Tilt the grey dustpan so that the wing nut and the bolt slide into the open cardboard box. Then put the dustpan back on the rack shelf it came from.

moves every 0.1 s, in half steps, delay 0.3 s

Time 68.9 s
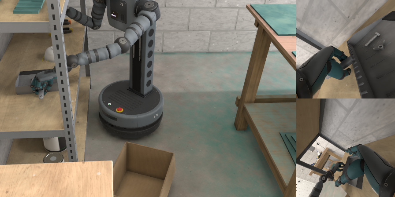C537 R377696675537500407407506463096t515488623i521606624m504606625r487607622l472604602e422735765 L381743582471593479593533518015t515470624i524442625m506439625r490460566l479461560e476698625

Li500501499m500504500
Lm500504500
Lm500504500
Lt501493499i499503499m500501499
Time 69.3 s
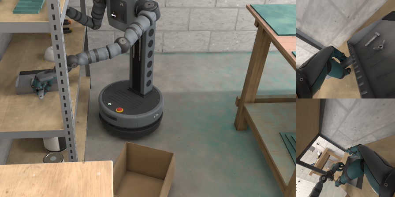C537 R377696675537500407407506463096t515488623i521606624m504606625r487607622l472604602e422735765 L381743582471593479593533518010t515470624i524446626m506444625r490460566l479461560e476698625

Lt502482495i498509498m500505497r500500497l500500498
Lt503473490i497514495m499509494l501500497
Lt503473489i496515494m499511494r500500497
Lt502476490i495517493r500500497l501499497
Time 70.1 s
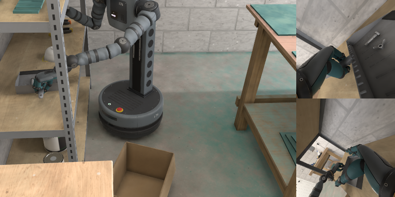C537 R377696675537500407407506463096t515488623i521606624m504606625r487607622l472604602e422735765 L381744582471593479593533518000t516463622i525449625m505453622r490460562l479460556e476699625

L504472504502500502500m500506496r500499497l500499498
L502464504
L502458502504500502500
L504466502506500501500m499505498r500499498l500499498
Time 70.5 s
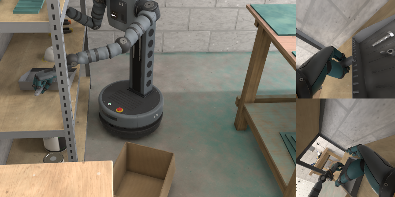C537 R377696675537500407407506463096t515488623i521606624m504606625r487607622l472604602e422735765 L381741582471593479593533518000t514462622i523450625m505452622r490458559l479460554e477698624

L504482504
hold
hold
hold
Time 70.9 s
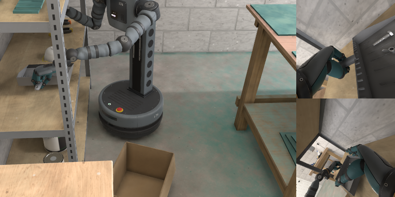C537 R377696675537500407407506463096t515488623i521606624m504606625r487607622l472604602e422735765 L381734582470593480592534518000t514463622i523450625m505453622r490457557l478459552e478695623

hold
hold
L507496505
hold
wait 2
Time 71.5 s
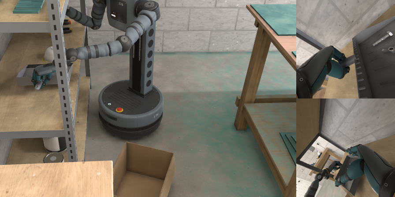C537 R377696675537500407407506463096t515488623i521606624m504606625r487607622l472604602e422735765 L381734582470593480592534518000t514463622i523450625m505453623r490456556l478459551e478695623

L520496498504498502500i496515492m501504497
L537496490506496501500
L560496479506492501500e556502477
L578496475506488501500
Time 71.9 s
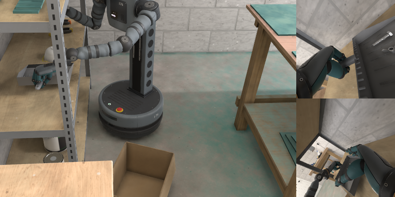C537 R377696675537500407407506463096t515488623i521606624m504606625r487607622l472604602e422735765 L381734583470593480592534518000t514463622i523450625m505453623r490456556l478459551e478695622

L591498469506486501500m499503498
L597498467508486501500
L601498464508486501500
L599498464508484501500
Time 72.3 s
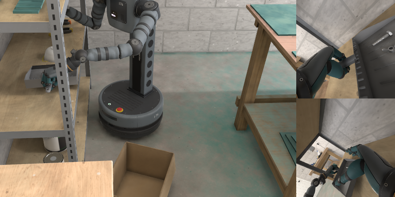C537 R377696675538500407407506463096t515488623i521606624m504606625r487607622l472604602e422735765 L395734577471594480591534526000t515463622i523451624m506453622r490456556l478459551e491696618

L599498466508482501500
L599496470506482501500e577488501
L600496474506482501500
L600496476506480501500
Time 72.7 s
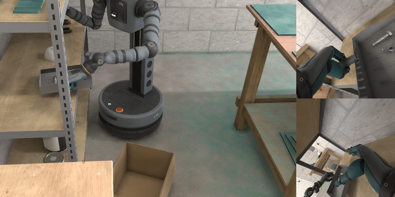C537 R377696675537500407407506463096t515488623i521606624m504606625r487607622l472604602e422735765 L417734569472594480586533538000t515463622i523451624m506453622r490456556l478459551e510698615

L602496478506476501500
L603492482506474501500
L601492486504472502500
L602494490504470500500
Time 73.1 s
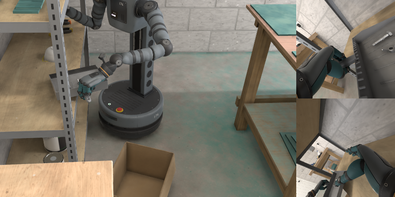C537 R377696675537500407407506463096t515488623i521606624m504606625r487607622l472604602e422735765 L439734563475594479579533551000t515463622i523451624m506453622r490456556l478459551e527695617

L600494494504468500500
L598494499504466502500
L599500501502466502500
R500500502 L597510503502466500500
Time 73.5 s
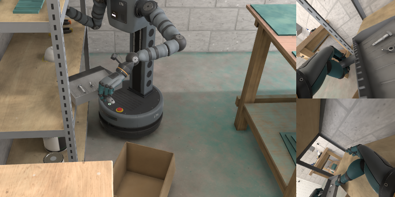C537 R377696675537500407407506463096t515488623i521606624m504606625r487607622l472604602e422735765 L462733559480595475566532568000t515463622i523451624m506453622r490456556l478459551e543691622

L595522507502466500500
L596532509502466502500
L594540509502468502500m500502499
L590546510502470500500
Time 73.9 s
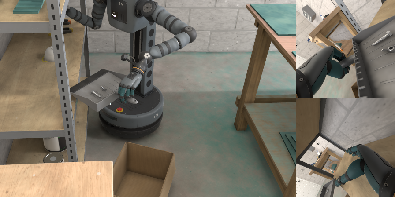C537 R377696675537500407407506463096t515488623i521606624m504606625r487607622l472604602e422735765 L484734559487595470547532582000t515463622i523451624m506453622r490456556l478459551e555683629

L586552510502472500500
L582556511502472500500
L580560513502472500500
L578564513500474502500
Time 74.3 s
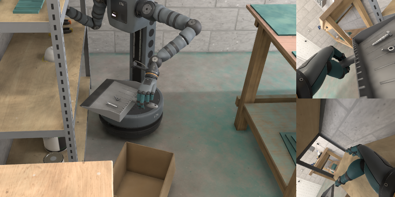C537 R377696675537500407407506463096t515488623i521606624m504606625r487607622l472604602e422735765 L503743560495595468529532590000t515463622i523451624m506452623r490456556l478459551e561676634

L576566513500476502500
L574566514500476500500
L572568514500476500500
L570570512500476500500
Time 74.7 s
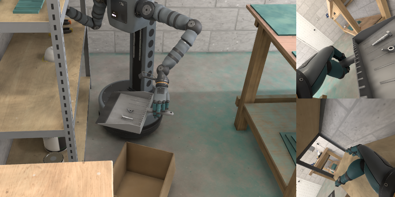C537 R377696675537500407407506463096t515488623i521606624m504606625r487607622l472604602e422735765 L523759562503595468508532595000t515463622i523451624m506452623r490456556l478459551e561676635

L570570512500478498500
L570572514502478498500
L570572514502476498500
L568570512500476496500
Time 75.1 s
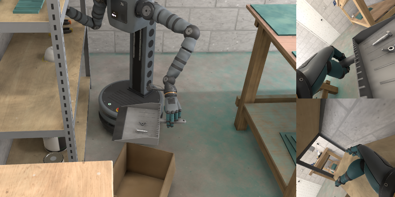C537 R377696675537500407407506463096t515488623i521606624m504606625r487607622l472604602e422735765 L540775565510595469492532595000t515463622i523451624m506452623r490456556l478459551e560683634

L564568511499478494500e474564499
L559566509501480492500e468566500
L549558506501480488500e462568500
L537550506502482482500
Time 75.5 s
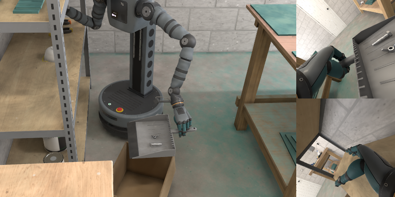C537 R377696675537500407407506463096t515488623i521606624m504606625r487607622l472604602e422735765 L555791568519594472477532592000t515463622i523451624m506452623r490456556l478459551e556695633

L512526501505488477500
L487504495507496475500
L475494493507500475500
L469492492507500477500
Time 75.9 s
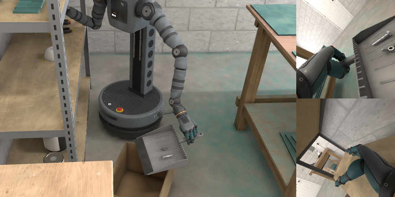C537 R377696675537500407407506463096t515488623i521606624m504606625r487607622l472604602e422735765 L566804569535591478469534589000t515463622i523451624m506452623r490456556l478459551e548709634

L469490492506500479500
L469488492504500479500t503479492i496515492
L469488492504500479500
L467490492504500479500
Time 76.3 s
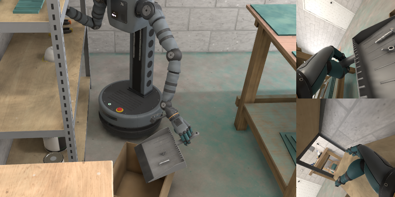C537 R377696675537500407407506463096t515488623i521606624m504606625r487607622l472604602e422735765 L561803567552584483475534591000t515463622i523451624m506452623r490456556l478459551e541714633

L467490492506500479500
L469490494506500481500
L475492495504500485500
L483496496501500490500
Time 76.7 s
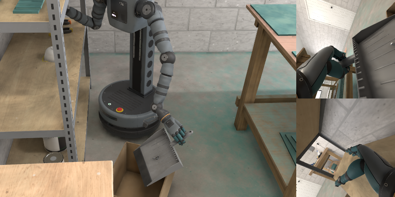C537 R377696675537500407407506463096t515488623i521606624m504606625r487607622l472604602e422735765 L555801566566574486481534592000t515463622i523452623m506452623r490456556l478459551e533718631

L492496497500500496500
hold
hold
hold
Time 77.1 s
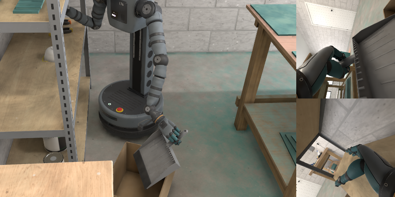C537 R377696675537500407407506463096t515488623i521606624m504606625r487607622l472604602e422735765 L550800564574566489485533593000t515463622i523452623m506452623r490456556l478459551e524721631

hold
hold
L498498500
hold
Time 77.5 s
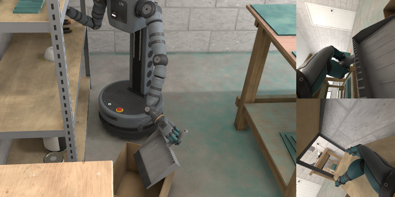C537 R377696675537500407407506463096t515488623i521606624m504606625r487607622l472604602e422735765 L550800564574566489485533593000t515463622i523452623m506452623r490456556l478459551e524722631

hold
L498498500
hold
L498496498
L493488495499502506500
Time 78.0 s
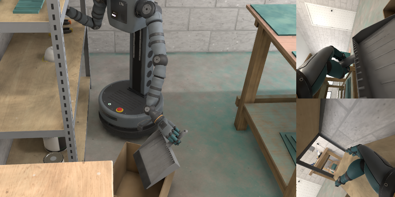C537 R377696675537500407407506463096t515488623i521606624m504606625r487607622l472604602e422735765 L550800564574566489485533593000t515463622i523452623m506452623r490456556l478459551e524722631

L485480490497504512500
L475468479496506521500
L466456472497506527500
L457440475498510530500
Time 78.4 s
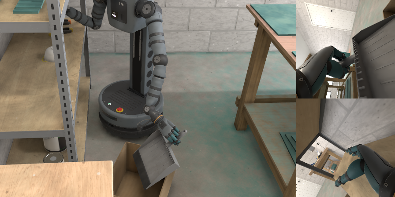C537 R377696675537500407407506463096t515488623i521606624m504606625r487607622l472604602e422735765 L549799563573567488485533593000t515463622i523452623m506452623r490456556l478459551e525721631

L452430481498514530500
L448420490498516530500
L445416498498518530500e554428496
L442412503498520530500
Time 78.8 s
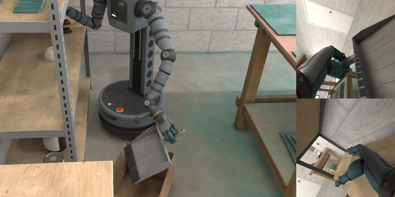C537 R377696675537500407407506463096t515488623i521606624m504606625r487607622l472604602e422735765 L541791558560578483485532594000t515463622i523452623m506452623r490456556l478459551e535710627

L444414506498522530500t502479492m500501500
L442412507497522529500
L440414507499522528500
L436418507499522528500
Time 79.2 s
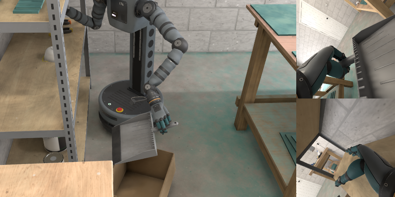C537 R377696675537500407407506463096t515488623i521606624m504606625r487607622l472604602e422735765 L529773556539589475491531595000t515463622i523452623m506452623r490456556l478459551e548695626

L433422510499524524500m499502499
L426428509499526522500
L421438509500528520500
L415446510500530516500
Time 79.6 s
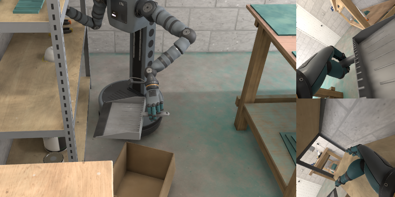C537 R377696675537500407407506463096t515488623i521606624m504606625r487607622l472604602e422735765 L515755558516594469500531595000t515463622i523452623m506452623r490456556l478459551e556684630

L409454513499530512500
L405464513499532508500
L401472514499532506500
L401482514500532502500
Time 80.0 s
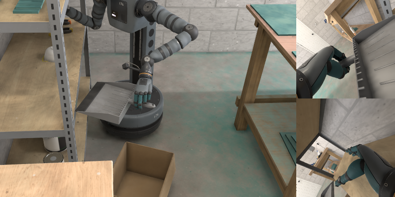C537 R377696675537500407407506463096t515488623i521606624m504606625r487607622l472604602e422735765 L497742559497594467517533593000t514463622i523452623m505452623r490456556l478459551e557681631

L399486514500532500500
L397490514498532500500e446522468
L399494516498532498500e442518469
L399496516498530498500e434518469
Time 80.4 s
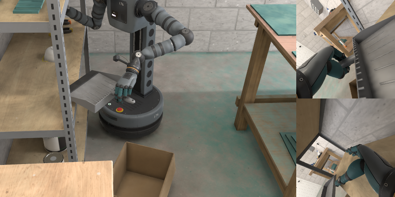C537 R377696675537500407407506463096t515488623i521606624m504606625r487607622l472604602e422735765 L475736562487594469538534586000t514463622i523452623m505452623r490456556l478459551e551685626

L399496518498530500500
L399494518498528500500
L400496520498526500500
L400498520498524500500
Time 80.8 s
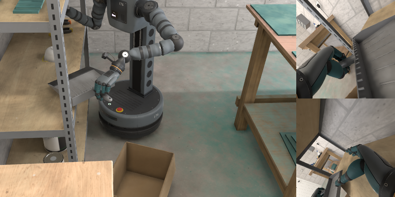C537 R377696675537500407407506463096t515488623i521606624m504606625r487607622l472604602e422735765 L452735565482594471558534574000t514463622i523452623m505452623r490456556l478459551e538690619

L400498520498524500500
L400498522498522500500
L400498524498520502500
L402498523498518502500
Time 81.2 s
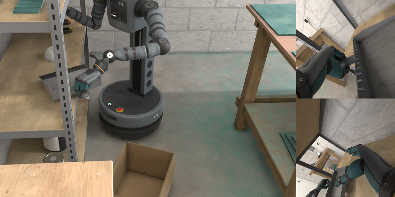C537 R377696675537500407407506463096t515488623i521606624m504606625r487607622l472604602e422735765 L429735568478594473572535560000t514463622i523452623m505452623r490456556l478459551e522693615

L402498525498518502500e406490507
L404498525498518502500
L408498523498516502500
L424504519498514502500
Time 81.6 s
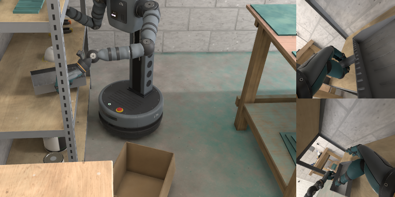C537 R377696675537500407407506463096t515488623i521606624m504606625r487607622l472604602e422735765 L406735573474593475581535546000t514463622i523452623m505452623r490456556l478459551e503694614

L443510515498510502500
L471522507498506502500
L493530505498502502500
L504530504
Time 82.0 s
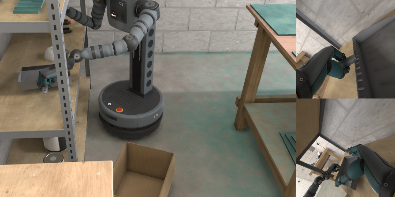C537 R377696675537500407407506463096t515488623i521606624m504606625r487607622l472604602e422735765 L385736578471593476587536534000t514463622i523452623m505452623r490456556l478459551e484692619

L504522504
L504510504502500500500
hold
hold
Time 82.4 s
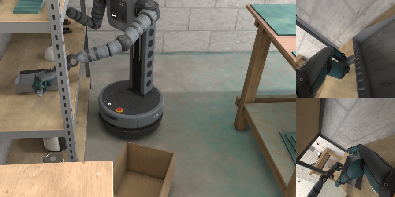C537 R377696675537500407407506463096t515488623i521606624m504606625r487607622l472604602e422735765 L381741579470592475587538531000t514463622i523452623m505452623r490456556l478459551e478694623

L504498504502500500500
Lt504480492i495515492
hold
hold
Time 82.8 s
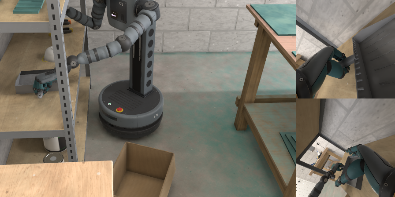C537 R377696675537500407407506463096t515488623i521606624m504606625r487607622l472604602e422735765 L381743579470592475587537532000t514463622i523452623m505452623r490456556l478459551e477695623

hold
hold
L507496505
hold
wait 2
